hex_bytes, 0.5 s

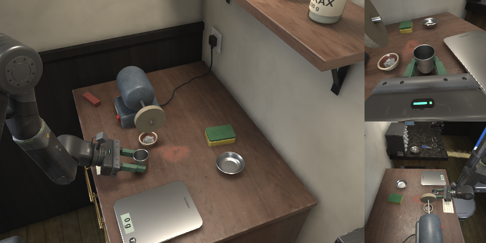R -134 801 668, 91 40 13, 14 2 -99, 43. Camera 1698, 0 68 73, 100 0 0

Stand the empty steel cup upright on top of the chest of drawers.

7978298557FA8107D0B07
